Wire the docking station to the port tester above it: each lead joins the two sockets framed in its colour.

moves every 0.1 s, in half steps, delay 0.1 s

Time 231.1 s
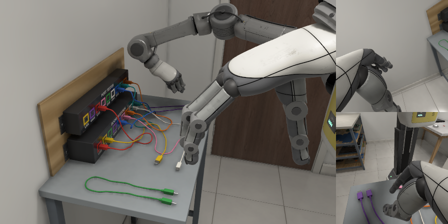C527 R515618532533584542571507430016t515528634i516574636m507547580r489544571e556549530 L524548322500600500600500491104t509510633i525388635m506387635r489387631e609531266

R529514518498540501500
R529514518497538502500
R530514520497538502500
R532514519496540500500
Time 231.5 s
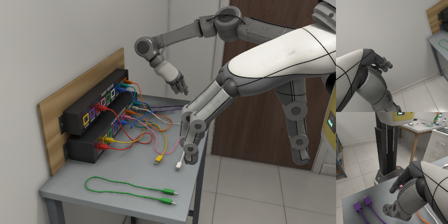C527 R520621535543585530549506413016t515528634i516574636m507547580r489544571e562553538 L524548322500600500600500491104t509510633i525388635m506387635r489387631e609531266

R529516518496540500500
R526516517496538500500
R528518516497538499500
R529518518497540499500
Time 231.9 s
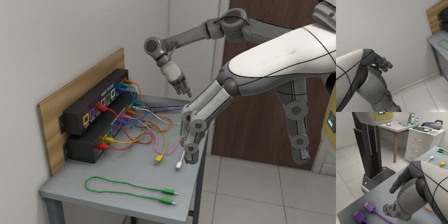C527 R526624538550585515523503403016t515528634i516574636m507547580r489544571e570555546 L524548322500600500600500491104t509510633i525388635m506387635r489387631e609531266

R527518519497540499500
R526518517497540499500
R524518518497538499500e540506526
R523518517496536498500e538506522
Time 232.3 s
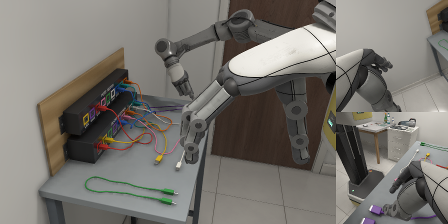C527 R531629541553585499495502400016t515528634i516574636m507547580r489544571e579557553 L524548322500600500600500491104t509510633i525388635m506387635r489387631e609531266

R517520518497532495500e527512515
R509522520497526495500e511520507
R499524522497516495500
R490522519498508497500
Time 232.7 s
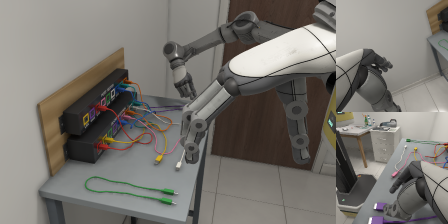C527 R534633544554583485474500404016t515528634i516574636m507547580r489544571e585559557 L524548322500600500600500491104t509510633i525388635m506387635r489387631e609531266

R492518514
R494510510
R500504504
hold
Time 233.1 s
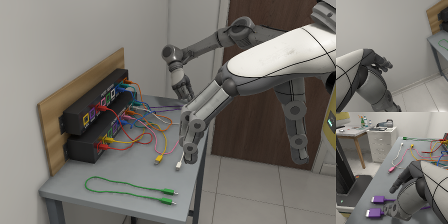C527 R532636547555582483472500404016t515528634i516574636m507547580r489544571e582564555 L524548322500600500600500491104t509510633i525388635m506387635r489387631e609531266

R502498499
hold
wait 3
R502496496
hold
